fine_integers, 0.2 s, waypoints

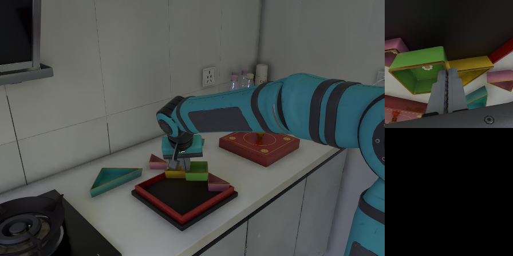R 633 57 87, 38 -25 -89, 40 91 -9, 2. Camera -181 382 587, 85 -36 -39, -39 -92 0
63261,5698,8726,5288,26451,-2459,201

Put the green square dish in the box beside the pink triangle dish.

63409,5795,8147,5305,26481,-2395,4
